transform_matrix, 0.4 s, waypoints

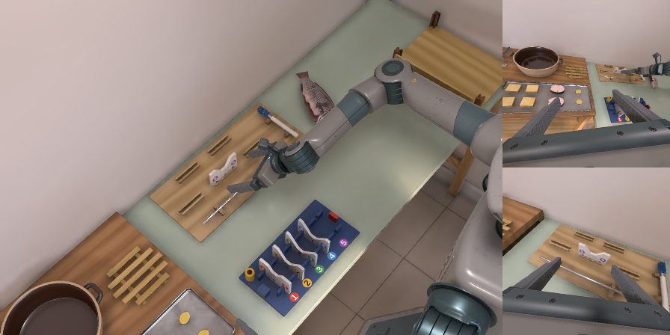R 740 -60 119, 69 8 -72, 10 -99 -1, 124. L 456 445 311, 71 -37 -60, -19 -92 35, 128. Base. Camera 158 713 1619, 32 -45 -84, -84 -54 -3
right matrix: 0.716 0.103 0.690 0.740 0.066 -0.995 0.079 -0.060 0.694 -0.011 -0.719 0.119; gripper: 0.124
left matrix: 0.677 -0.190 0.711 0.456 0.133 -0.919 -0.372 0.445 0.724 0.346 -0.596 0.311; gripper: 0.128
base: 0.000 0.000 0.000

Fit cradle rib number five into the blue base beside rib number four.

right matrix: 0.713 -0.192 0.675 0.796 -0.139 -0.981 -0.132 -0.068 0.688 0.000 -0.726 0.116
left matrix: 0.676 -0.191 0.711 0.456 0.132 -0.919 -0.372 0.445 0.725 0.346 -0.596 0.311
